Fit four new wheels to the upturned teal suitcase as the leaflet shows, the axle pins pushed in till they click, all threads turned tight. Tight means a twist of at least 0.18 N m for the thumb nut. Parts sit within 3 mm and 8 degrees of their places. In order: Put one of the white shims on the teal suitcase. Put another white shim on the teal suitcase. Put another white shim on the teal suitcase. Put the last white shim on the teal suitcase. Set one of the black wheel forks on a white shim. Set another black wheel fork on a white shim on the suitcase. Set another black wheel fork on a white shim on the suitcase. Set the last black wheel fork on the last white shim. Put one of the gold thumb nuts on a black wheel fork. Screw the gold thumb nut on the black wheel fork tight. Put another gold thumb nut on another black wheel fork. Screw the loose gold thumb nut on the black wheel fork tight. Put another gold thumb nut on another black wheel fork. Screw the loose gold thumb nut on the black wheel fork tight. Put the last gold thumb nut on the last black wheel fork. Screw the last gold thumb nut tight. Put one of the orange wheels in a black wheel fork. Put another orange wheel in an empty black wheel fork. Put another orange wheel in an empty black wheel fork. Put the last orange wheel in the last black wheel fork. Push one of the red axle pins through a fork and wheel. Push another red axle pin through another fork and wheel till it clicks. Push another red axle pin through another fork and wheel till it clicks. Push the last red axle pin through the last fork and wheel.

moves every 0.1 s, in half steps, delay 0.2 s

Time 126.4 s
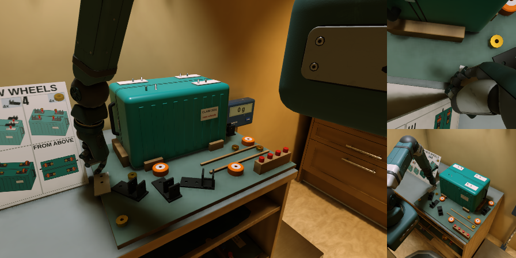C524 R421580376420559514560580505000t533578595i527609622m505540564e488453342

Ri500503499
Ri501503499
hold
R497500499i502503499
R496490499500500500500
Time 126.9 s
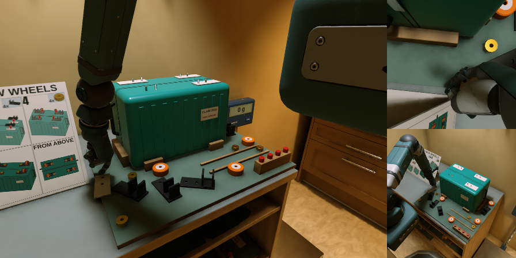C524 R423580376421559515560580504000t533578595i527609622m505540564e488452342

R496478499i502503498
R496464501i501500500
R498458501i500498500
R498470501i500498501
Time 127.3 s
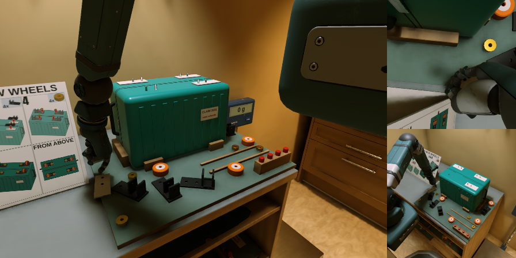C524 R422576376421559515560580504000t533578595i529612620m505540564e489448342

hold
hold
hold
hold
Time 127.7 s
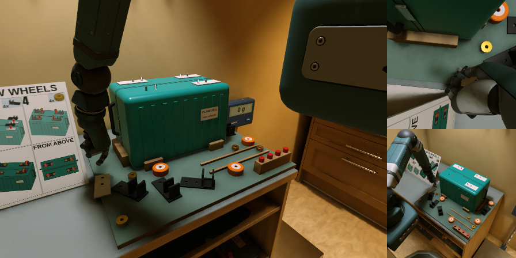C524 R422572376421559515560580504000t533578595i529610621m505540564e489445341

Rt500493508i498499501m500500501
Rt497472524i493498501m501501503
Rt491443531i491497502m501501506
Rt487422521i491496502m501502508
Rt486440508i493497501m500502507
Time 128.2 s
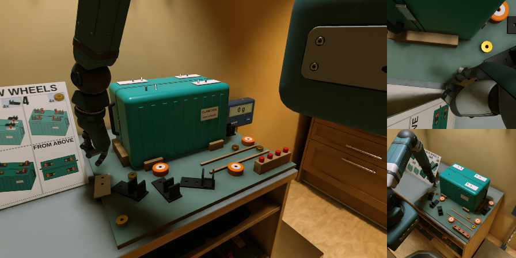C524 R422572376421559515560580504006t530554617i523609622m506541567e489445341

Rt490460497m500502505
hold
Ri499500500
Rt499497499
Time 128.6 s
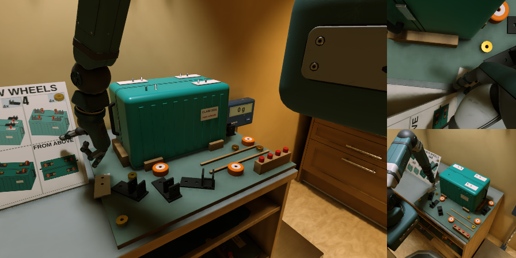C524 R422572376421559515560580504069t516491624i516605624m506543574e489445341

hold
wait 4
R503494501506484500500t500508502i500492502
R504490501513468500500t500516501i500482498
R508490499518456498500t500515500
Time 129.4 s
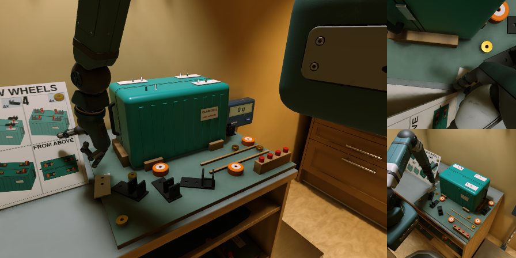C524 R422572376420559514560580505072t515488623i515605624m506543574e489445341

R508492499520450497500t500511496i500487490
R509494501524444496500t500508491
R507492502526442495500t500510485i500496492
R509492501528442495500i500496492
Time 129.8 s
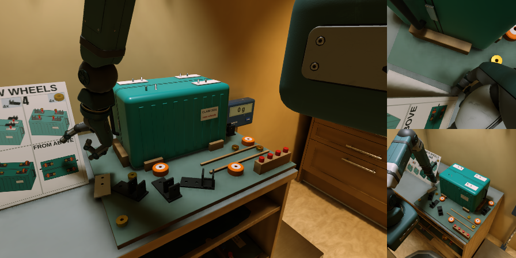C524 R424570375420559496554576535043t516505622i515584619m506543574e491442343

R507492502528442495500
R509494501528444495500t499504500i500494498m500500499
R507494502530444494500t500500499i500500499m500501500
R508496499531444492500m500501500
